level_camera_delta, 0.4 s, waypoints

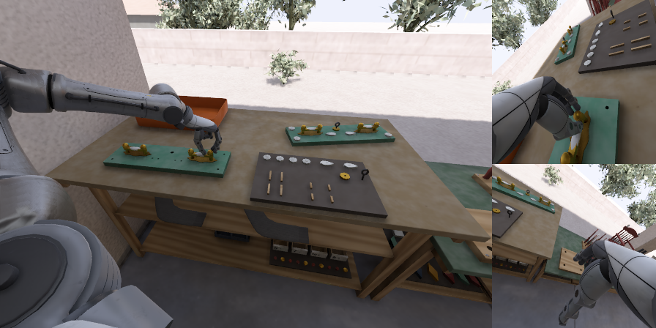R 613 226 83, 0 100 0, 49 0 87, 104, tips 9 -10 133, 25 112 135, 7 113 135, -11 113 131. L -137 414 598, -2 100 -1, -84 -2 -55, 22, tips 15 -32 134, 26 -70 136, 6 -69 135, -11 -44 66. Base. Head 29 39. Camera 481, 0 63 78, 100 0 0

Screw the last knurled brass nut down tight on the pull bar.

R500500500500500500500 L502500498501427499501t500500500i500500500m500499501r500501504 B500500500 E499500
